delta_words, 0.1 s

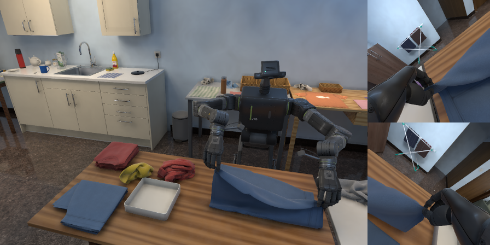R 132 631 886, -4 99 -13, -27 -14 -95, 0, tips 25 48 121, 24 61 127, 5 46 120, -12 50 122, -28 53 109. L 548 727 766, -4 99 -13, 28 14 95, 1, tips 18 -44 122, 24 -60 126, 5 -59 125, -12 -53 122, -28 -55 109. Base. Camera 843, -1 42 91, 100 2 0

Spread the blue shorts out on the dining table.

R right 1 near 9 ccw 1t496526484i495476489m500500500r500500500l500500500 L right 3 up 1 near 3 tipaway 0 close 1t502472485i495521491m500511495r500499500l500500500 B495504495
